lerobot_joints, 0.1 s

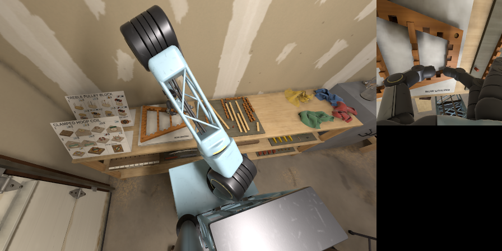R joints -31 43 -23 113 18 30 96, 643 92 113, -2 -13 -99, -15 -98 13, 15, tips 0 -20 158, 30 123 158, 0 18 160, -30 121 160. Torso joints 652. Base. Head -16 57. Camera 7 184 929, 52 -15 -84, -27 -96 0
{"j1.pos": -31.0, "j2.pos": 43.4, "j3.pos": -23.5, "j4.pos": 112.9, "j5.pos": 18.1, "j6.pos": 30.1, "j7.pos": 95.7, "grip.pos": 10, "thumb_x.pos": 0.0, "thumb_y.pos": -20.2, "thumb_z.pos": 157.7, "index_x.pos": 30.3, "index_y.pos": 123.1, "index_z.pos": 158.4, "middle_x.pos": 0.0, "middle_y.pos": 18.3, "middle_z.pos": 160.5, "ring_x.pos": -30.3, "ring_y.pos": 121.1, "ring_z.pos": 160.2, "t1.pos": 651.6, "forward.pos": 0.0, "left.pos": 0.0, "turn_left.pos": 0.0, "pan.pos": -15.9, "tilt.pos": 57.3}

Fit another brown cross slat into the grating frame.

{"j1.pos": -25.1, "j2.pos": 41.5, "j3.pos": -22.9, "j4.pos": 116.7, "j5.pos": 17.7, "j6.pos": 27.4, "j7.pos": 90.0, "grip.pos": 10, "thumb_x.pos": 0.0, "thumb_y.pos": -20.3, "thumb_z.pos": 157.8, "index_x.pos": 30.3, "index_y.pos": 125.2, "index_z.pos": 156.7, "middle_x.pos": 0.0, "middle_y.pos": 17.8, "middle_z.pos": 160.5, "ring_x.pos": -30.3, "ring_y.pos": 125.2, "ring_z.pos": 156.3, "t1.pos": 651.5, "forward.pos": 0.0, "left.pos": 0.0, "turn_left.pos": 0.0, "pan.pos": -15.9, "tilt.pos": 57.3}
